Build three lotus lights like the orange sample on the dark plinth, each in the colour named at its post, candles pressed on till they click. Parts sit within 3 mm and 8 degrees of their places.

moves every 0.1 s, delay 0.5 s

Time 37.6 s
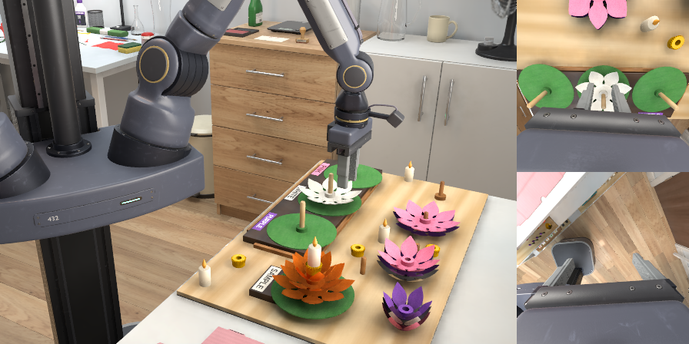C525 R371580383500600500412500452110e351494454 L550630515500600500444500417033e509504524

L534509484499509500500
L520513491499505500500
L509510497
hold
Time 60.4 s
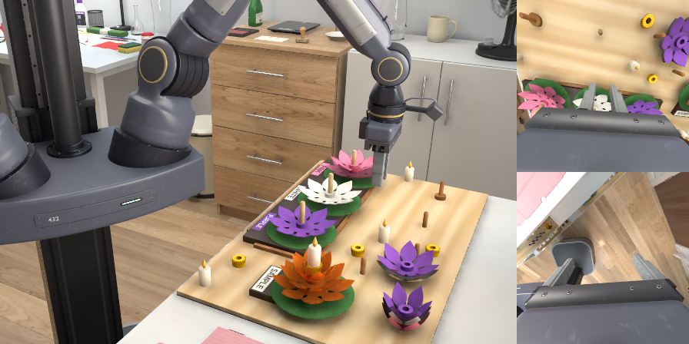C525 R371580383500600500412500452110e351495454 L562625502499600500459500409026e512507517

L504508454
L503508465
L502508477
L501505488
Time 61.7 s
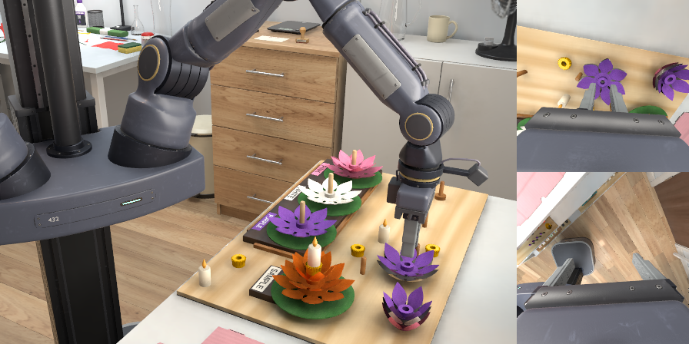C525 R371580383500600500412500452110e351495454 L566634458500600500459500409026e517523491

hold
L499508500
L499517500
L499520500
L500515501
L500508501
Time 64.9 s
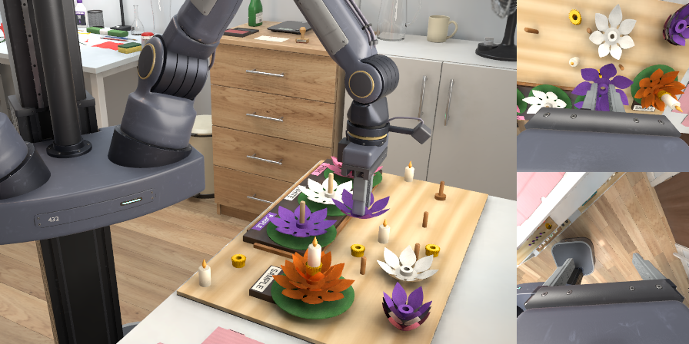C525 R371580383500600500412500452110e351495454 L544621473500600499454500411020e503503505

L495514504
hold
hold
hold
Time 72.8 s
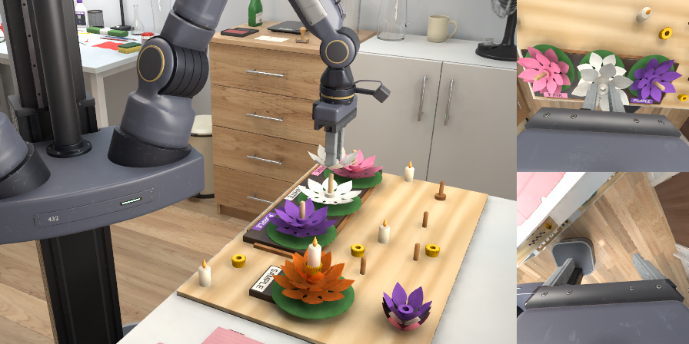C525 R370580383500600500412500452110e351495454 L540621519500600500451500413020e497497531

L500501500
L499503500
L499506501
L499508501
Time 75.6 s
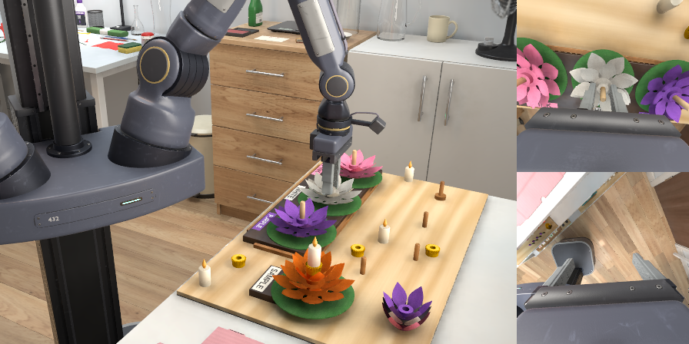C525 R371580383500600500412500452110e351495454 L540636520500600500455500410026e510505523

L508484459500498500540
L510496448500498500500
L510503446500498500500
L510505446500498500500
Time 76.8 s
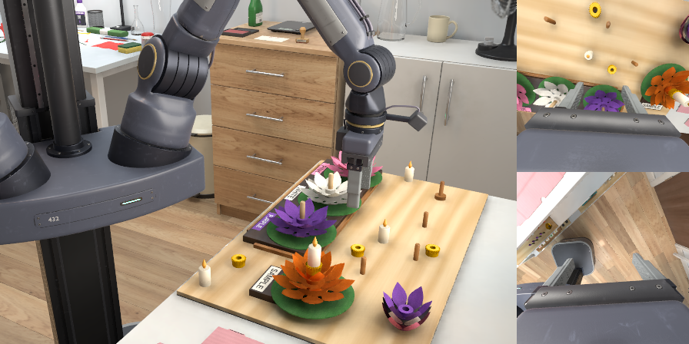C525 R371580383500600500412500452110e351495454 L548620475500600500461500408071e505504506

L510505447499498499500
L509505448499498500500
L509506453500498500500
L507510466
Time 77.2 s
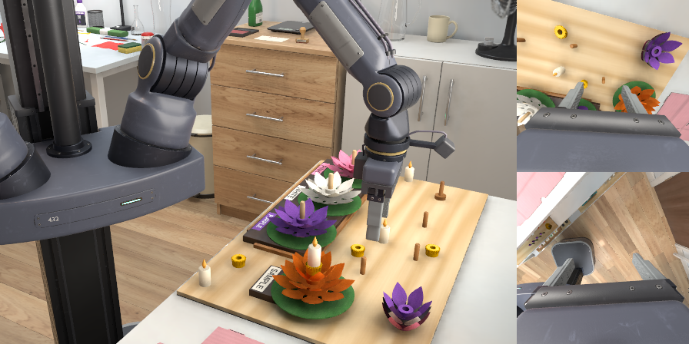C525 R371580383500600500412500452110e351495454 L552623455499600501463501407071e507511495

L503514481499499500500
L501510493
hold
hold
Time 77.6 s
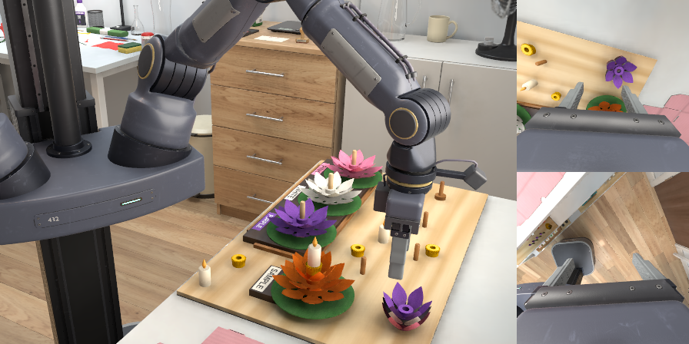C525 R371580383500600500412500452110e351495454 L555625432499600500467500406071e509522481

L500499501
L500500501
L500506501
L499512501
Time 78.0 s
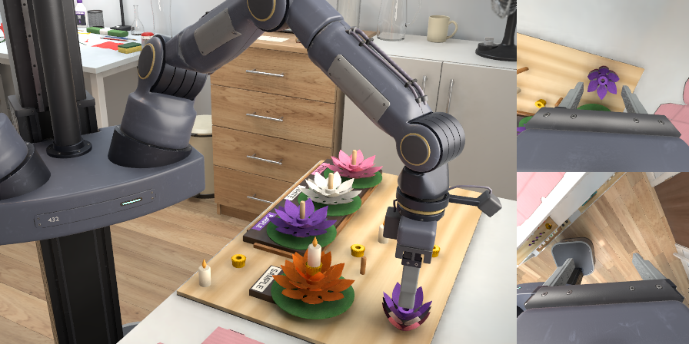C525 R371580383500600500412500452110e351495454 L557630424499600500468500405071e510531474

L499514501
L500511502
L500506502
hold
hold
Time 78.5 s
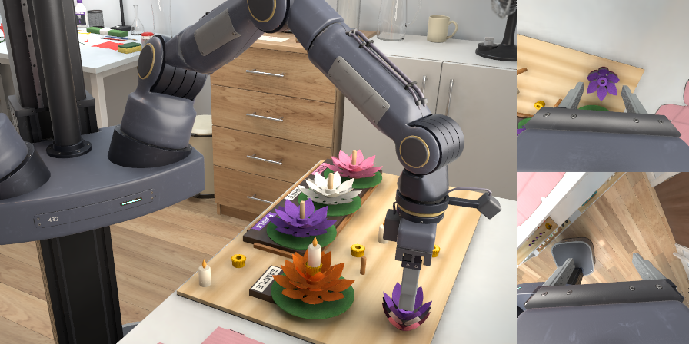C525 R371580383500600500412500452110e351495454 L557631424499600500468500405071e511532474

L500499501500500499497
hold
hold
hold
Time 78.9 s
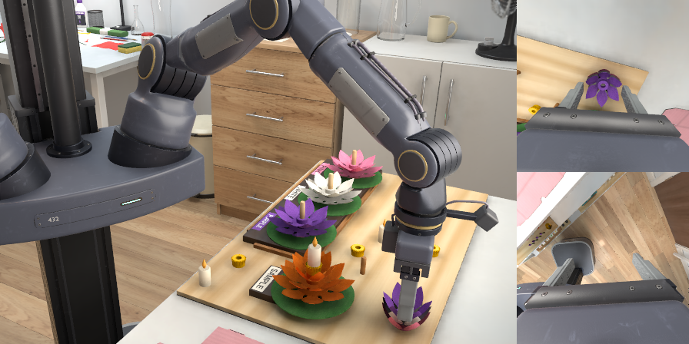C525 R371580383500600500412500452110e351495454 L557635425499600500468500405071e511534473

L499499501500500500497
hold
L500499500500500500497
hold
L500500501500500500497
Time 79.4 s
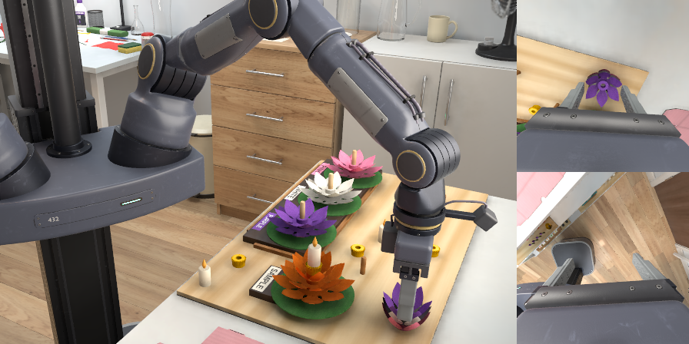C525 R371580383500600500412500452110e351495454 L557635425500600500468500405068e511534473

hold
hold
hold
L499487501
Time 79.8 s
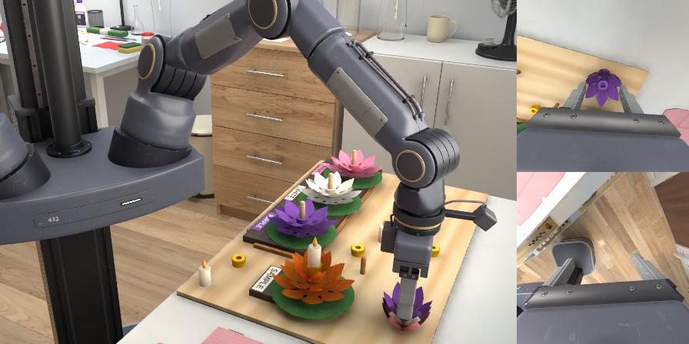C525 R371580383500600500412500452110e351495454 L557635424500600500468500405063e511534472

L499474502
L498459504
L494455510
L487463524500501501500e486466519
L479476538
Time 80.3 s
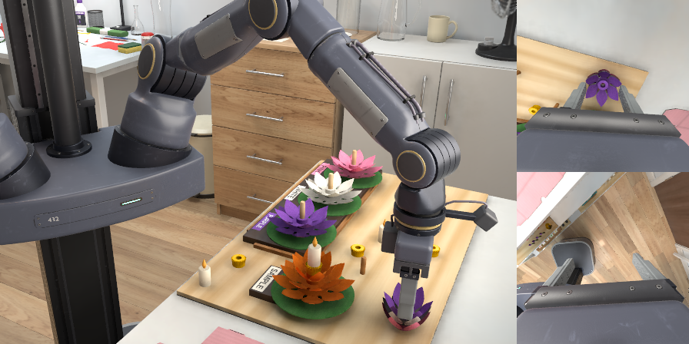C525 R371580383500600500412500452110e351495454 L557635425500600500468500405061e511534472

L475488546500501500500
L474494548
L473496550500501500500
L473497550
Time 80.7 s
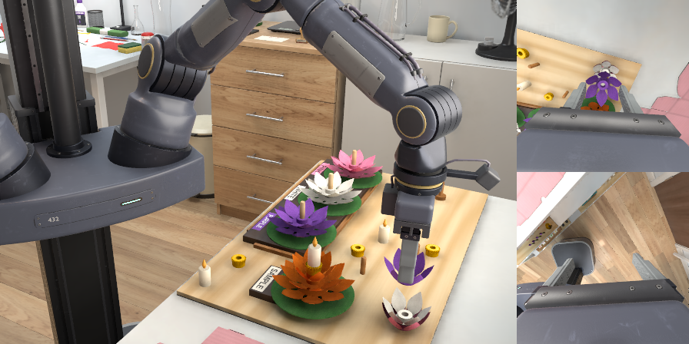C525 R371580383500600500412500452110e351495454 L555619427500600500468500405061e508525477

L473497551501502500500
L473497549
L473497550
L473497550500501501500
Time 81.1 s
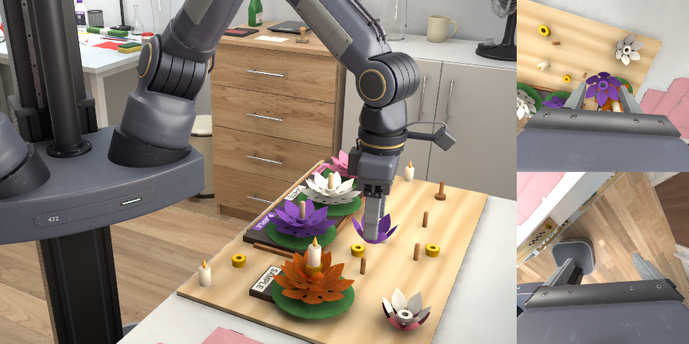C525 R371580383500600500412500452110e351494454 L545614447500600500466500406061e502509490

L474501548
L477506543
L484514529501501500500
L493519514
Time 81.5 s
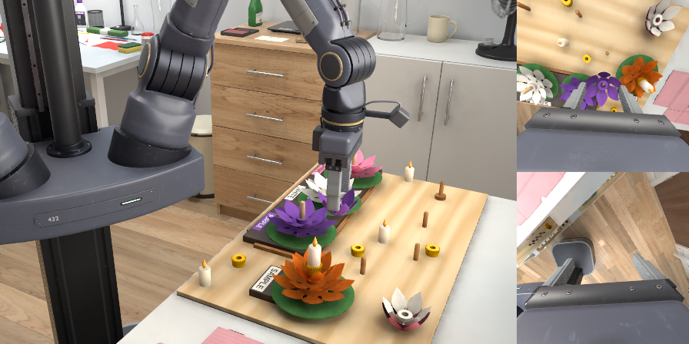C525 R371580383500600500412500452110e351495454 L534613467500600500464500407061e496499505

L498514505
hold
hold
hold
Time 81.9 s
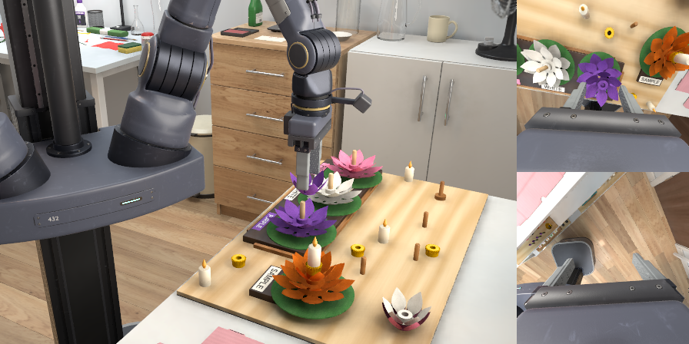C525 R371580383500600500412500452110e351495454 L523615487500600499463499407061e491494522

L500501500
L500503500
L500505500
L499507501
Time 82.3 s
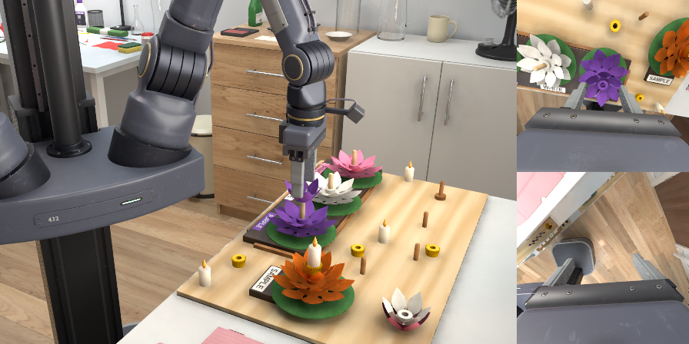C525 R371580383500600500412500452110e351495454 L522619489500600500462500407061e493495519

L499511501
L500514501
L500517501
L499516501500500500508
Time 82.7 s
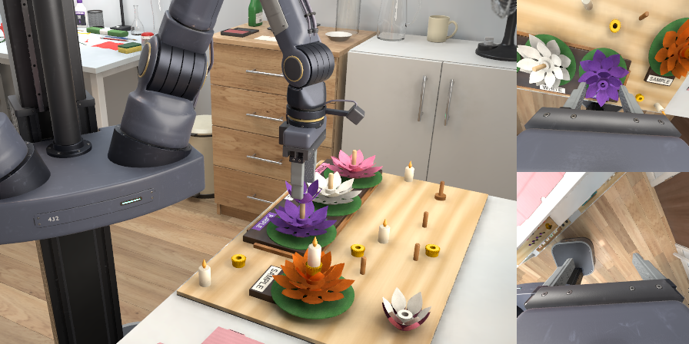C525 R371580383500600500412500452110e351495454 L523621488500600500462500407061e494495518

L499510501
hold
hold
hold
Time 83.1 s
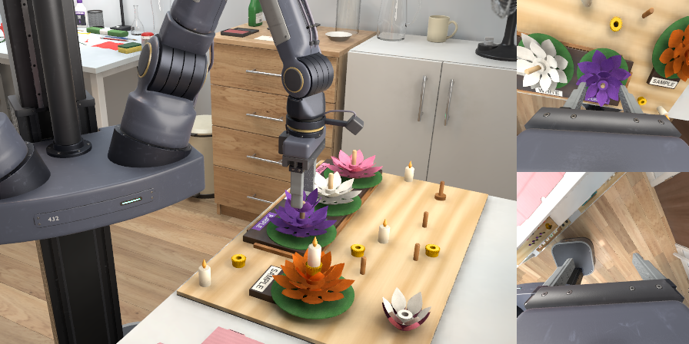C525 R371580383500600500412500452110e351495454 L523626488500600501462500407061e496497514

hold
hold
hold
L501488499
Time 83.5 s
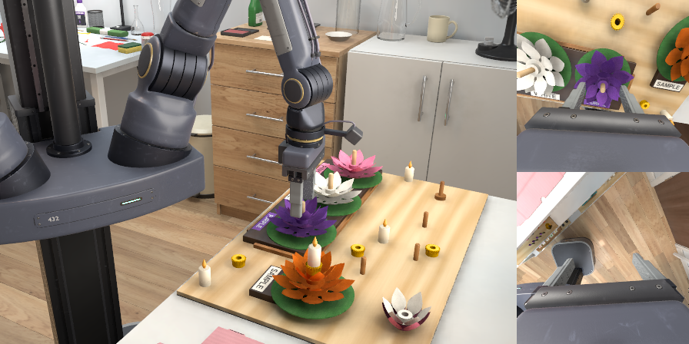C525 R371580383500600500412500452110e351495454 L522629488500600501462500407069e498499510

L503477495
L510473481499499500500
L518479467
L524490456500499500500
L525502453
L526508452500499500500
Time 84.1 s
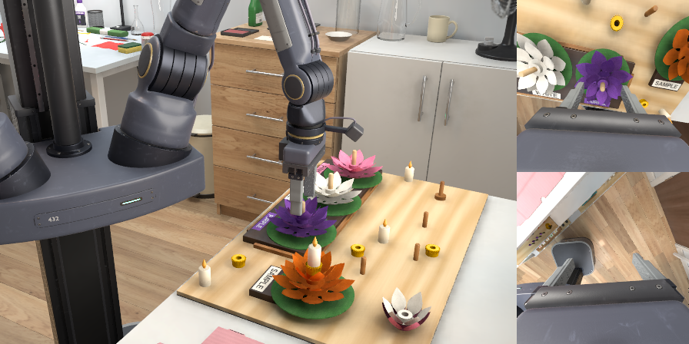C525 R371580383500600500412500452110e351495454 L523626488500600500462500407069e498498511

L527508452
L526508453500499500500
L526508452499499500500
L527508451499498499500
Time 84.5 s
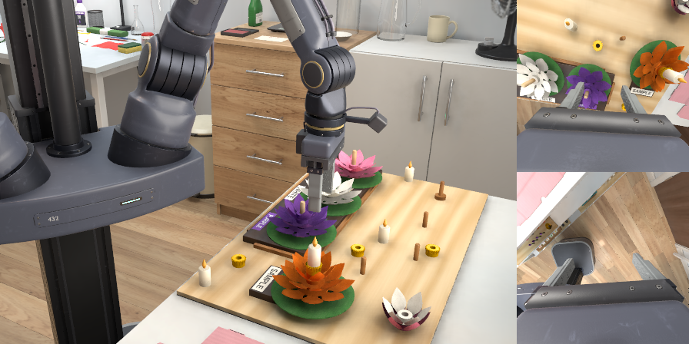C525 R371580383500600500412500452110e351495454 L531619473500600500464500407069e496498509

L526508453
L526508453
L524509456499499500500
L517512469
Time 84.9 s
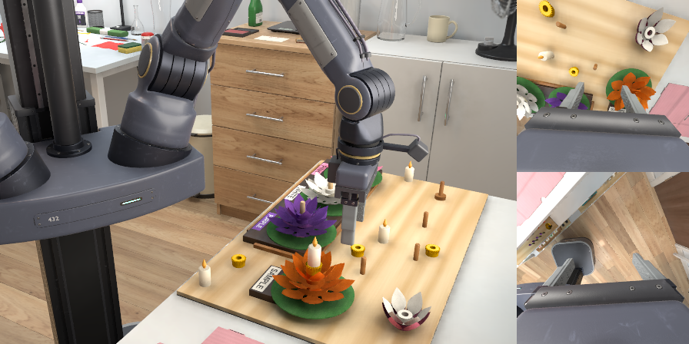C525 R371580383500600500412500452110e351494454 L542623452499600501465501406069e502508493

L510515483
L505510493
hold
hold
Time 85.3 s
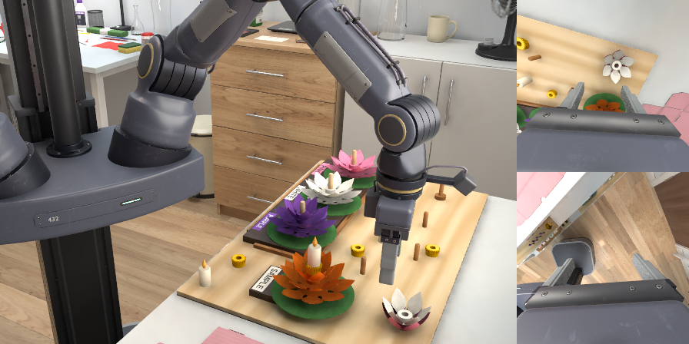C525 R371580383500600500412500452110e351494454 L553627432500600501466500406069e507522479

hold
L500506501
L500513501
L500515501
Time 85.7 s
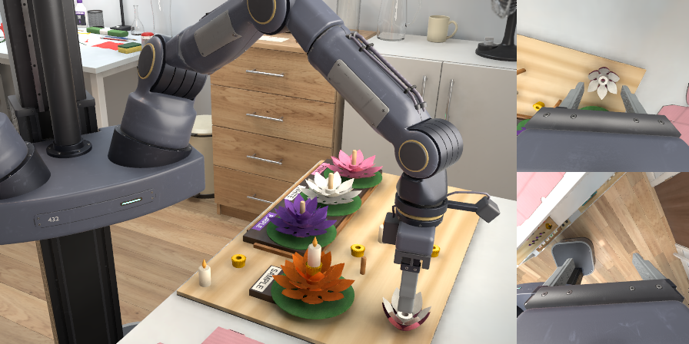C525 R371580383500600500412500452110e351494454 L557632425499600500467500405069e510532473

L500511501
L499506501
hold
hold
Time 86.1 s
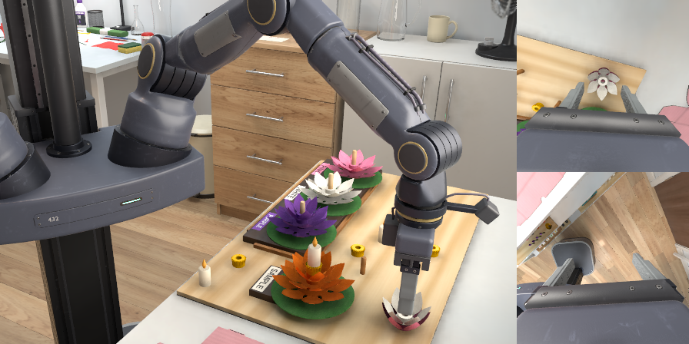C525 R371580383500600500412500452110e351494454 L557634425500600500467500406069e511533473

L500499501500500500497
hold
hold
hold
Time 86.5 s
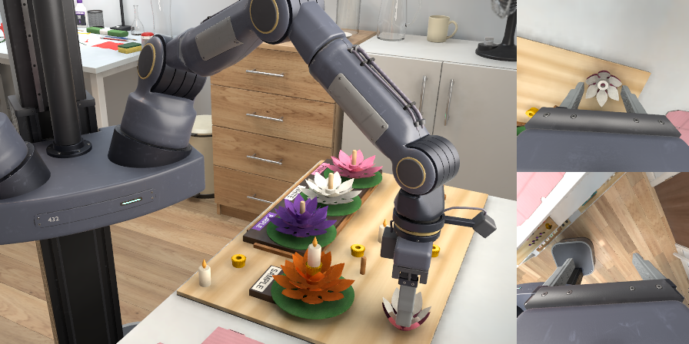C525 R371580383500600500412500452110e351494454 L557638425500600500467500406069e512536472

L500499501500500500497
hold
L500500501500500500497
hold
L500500501500500500497
hold
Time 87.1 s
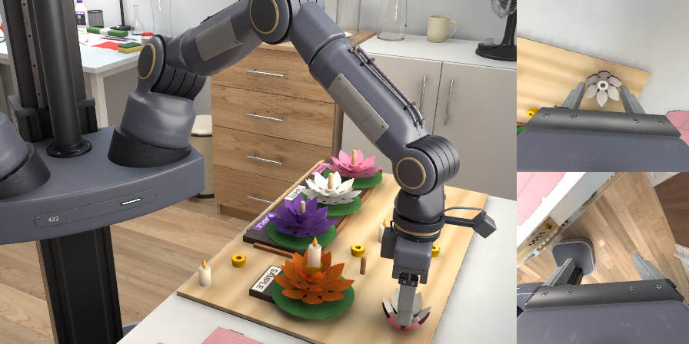C525 R371580383500600500412500452110e351494454 L557638425500600500467500406063e512536472

hold
L500488501
L500474501
L499459504
L497454511
L494463527
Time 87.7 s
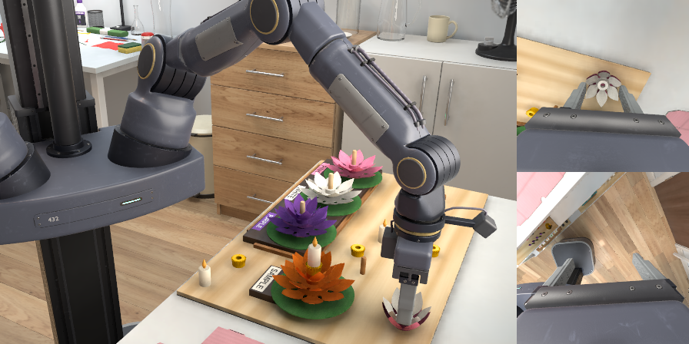C525 R371580383500600500412500452110e351494454 L557638425499600500467500406061e512536472

L492475543
L490488552500501500500
L490493556
L489496556
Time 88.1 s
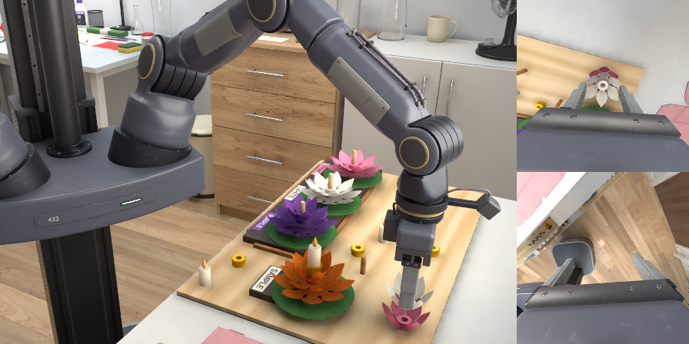C525 R371580383500600500412500452110e351494454 L557628425500600500467500406061e510530474

L489496556501501500500
L489496556
L489496555500501500500
L490496555
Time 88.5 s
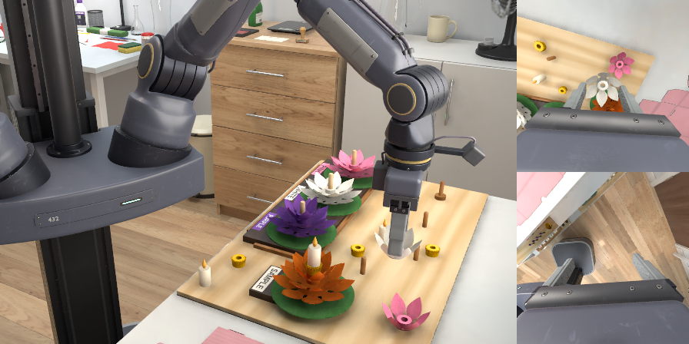C525 R371580383500600500412500452110e351494454 L554617441500600500467500406061e506515486

L490496556500501501500
L490496556
L490496555501501500500
L489496555
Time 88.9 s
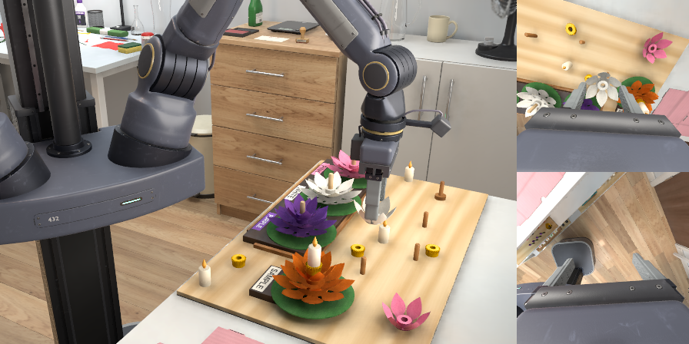C525 R371580383500600500412500452110e351495454 L550615464500600500465500406061e504505501

L489496556
L490500553500501500500
L491505549
L494514533
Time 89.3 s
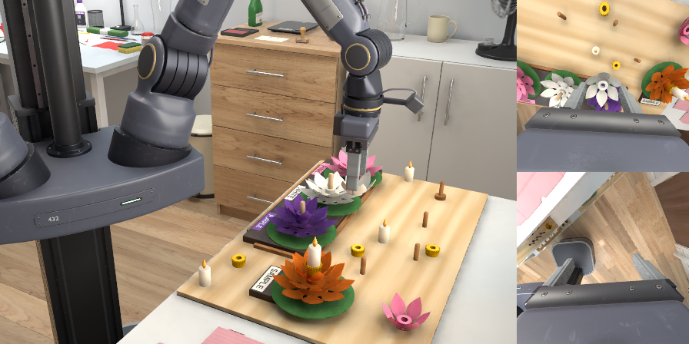C525 R371580383500600500412500452110e351495454 L546614488500600499464499407061e500499517

L497519517
L498514505
hold
hold
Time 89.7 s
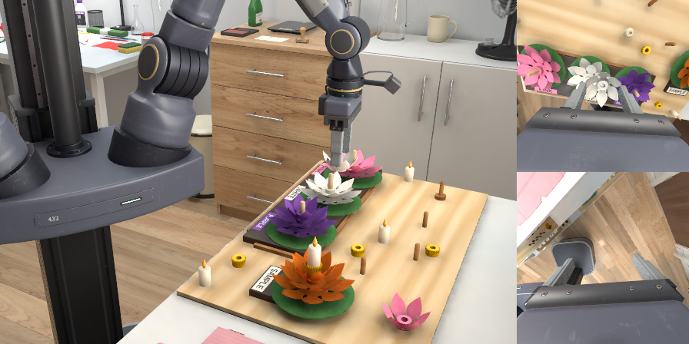C525 R371580383500600500412500452110e351495454 L541613511500600500463500407061e494495531

L500499501
hold
hold
L499501500
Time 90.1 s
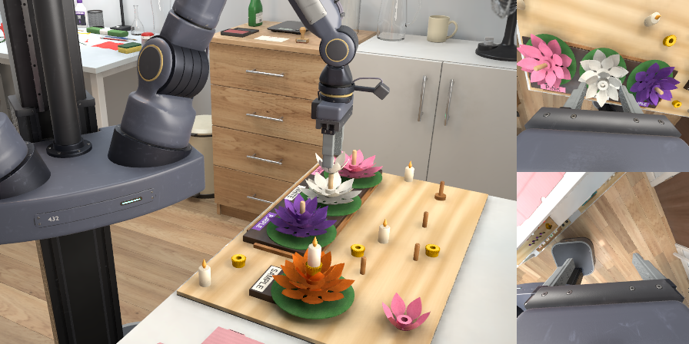C525 R371580383500600500412500452110e351495454 L540619520500600500463500407061e496496530

L499502500
L499505501
L500508501
L500512501
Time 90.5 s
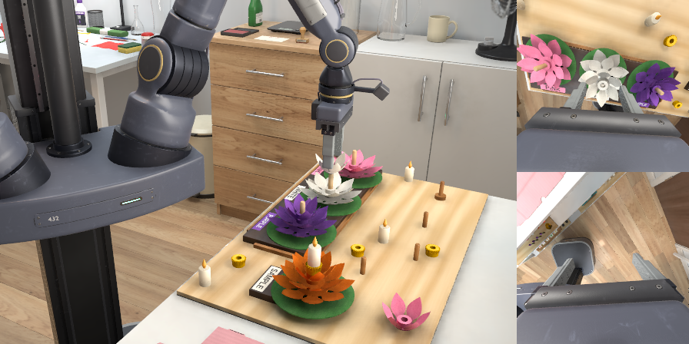C525 R371580383500600500412500452110e351495454 L540619520500600500463500407061e497496530

L500514501
L499516501
L499516501500500500508
L499510501
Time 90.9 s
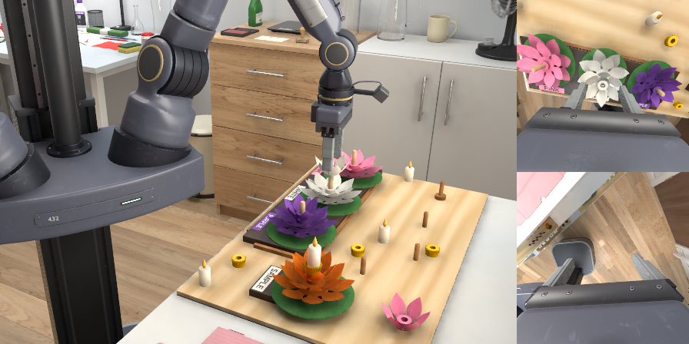C525 R371580383500600500412500452110e351495454 L540621520500600500463500407061e498497530

hold
hold
hold
hold
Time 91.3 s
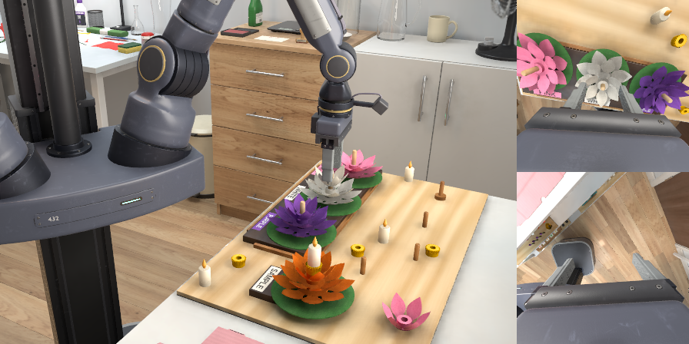C525 R371580383500600500412500452110e351495454 L540628520500600500463500407061e503499526

hold
hold
L500488498
L501476493500500500503
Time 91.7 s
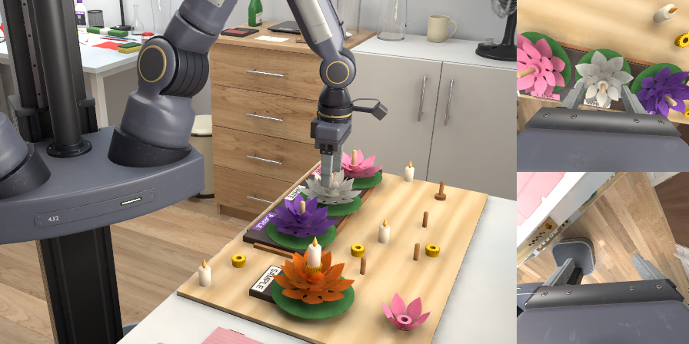C525 R371580383500600500412500452110e351495454 L540629520500600500463500407069e505501525

L504471479
L506477464500499500500
L509488451
L510500446
L510505444500499500500e511511462
L509506445e509513461
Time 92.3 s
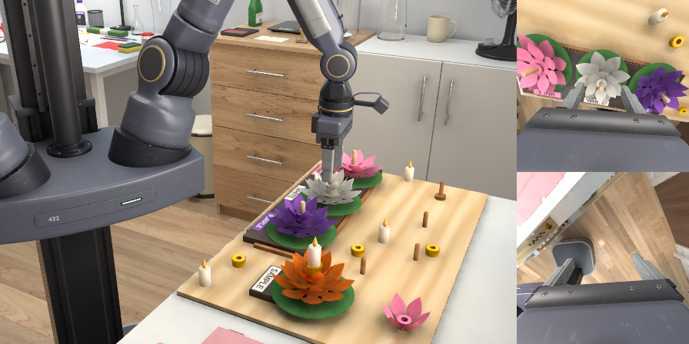C525 R371580383500600500412500452110e351495454 L540624518500600500463500407069e501498527

L510506445499499500500e509515462
L510505446
L510505444499499500500
L510505445
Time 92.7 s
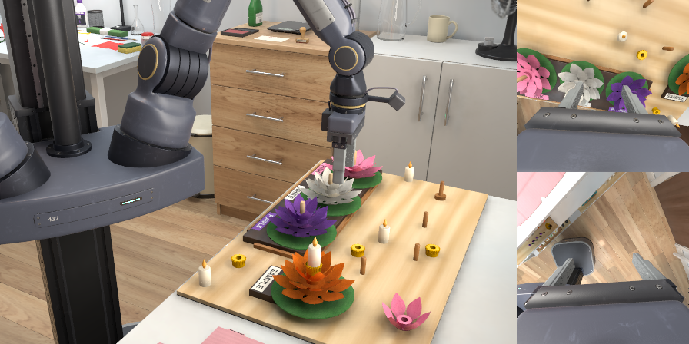C525 R371580383500600500412500452110e351495454 L544619496500600501463501407072e501500516

L510506444
L510506444500499500500
L510505445
L510505445499499499500
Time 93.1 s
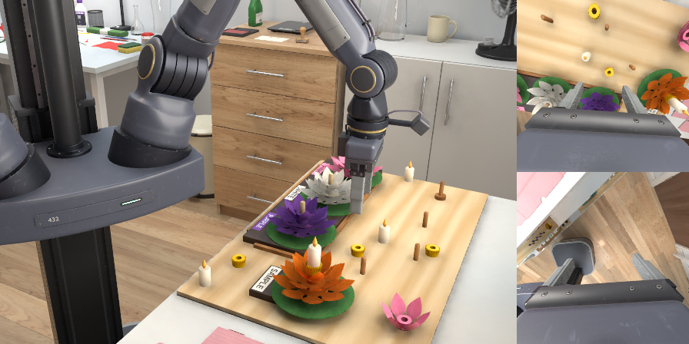C525 R371580383500600500412500452110e351495454 L548622475500600501465500406072e504505503

L509509448
L508513452
L506520468
L503522486
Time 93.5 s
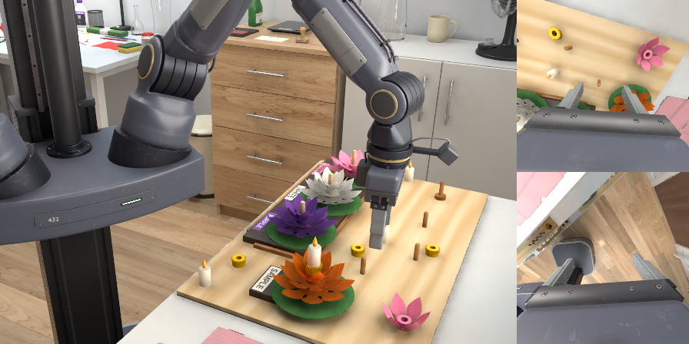C525 R371580383500600500412500452110e351495454 L552624451499600501466501406072e506514488

L501514497
hold
L500500501
hold
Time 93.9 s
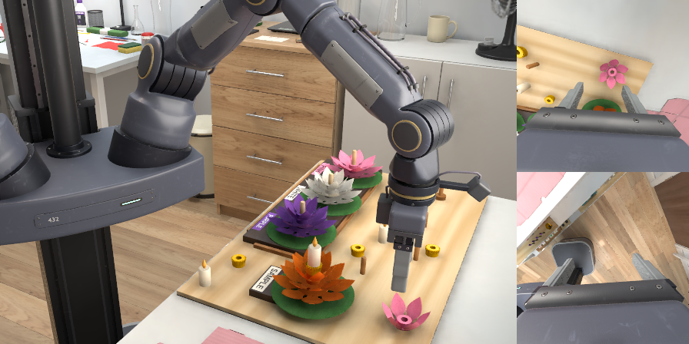C525 R371580383500600500412500452110e351495454 L556628428500600501467501406072e508528475

L500501502
L500506502
L500512501
L500513501
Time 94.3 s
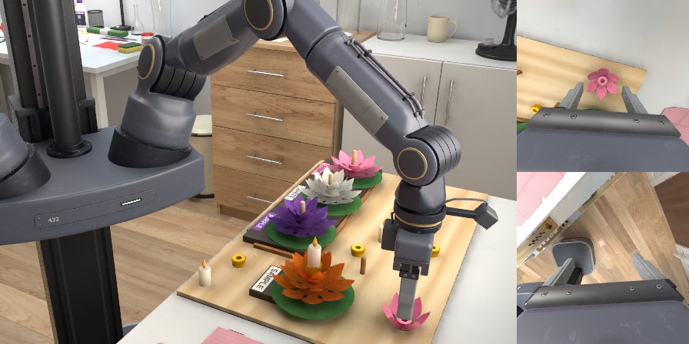C525 R371580383500600500412500452110e351495454 L557634424500600500467500406072e510534471

L500511501
L500506501
hold
hold
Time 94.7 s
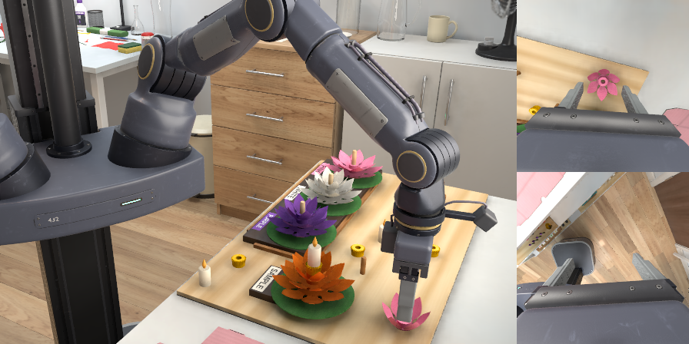C525 R371580383500600500412500452110e351495454 L557636425500600500467500406072e510534471

L499499501500500500497
hold
hold
hold
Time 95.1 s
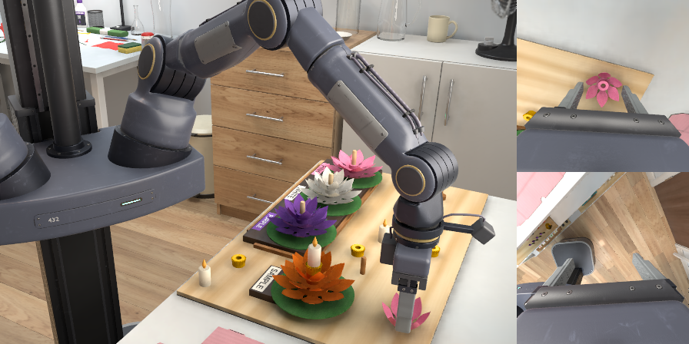C525 R371580383500600500412500452110e351495454 L557640425500600500467500406072e511537470

L500499500500500500497
hold
L500500501500500500497
hold
L500499501500500500497
hold
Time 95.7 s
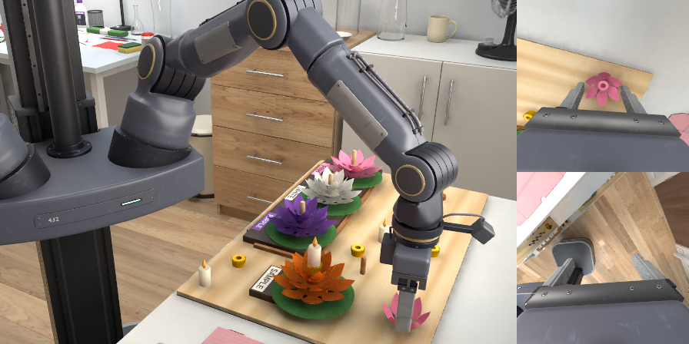C525 R371580383500600500412500452110e351495454 L557640425500600500467500406066e511537470

hold
L499499501500500500497
hold
hold
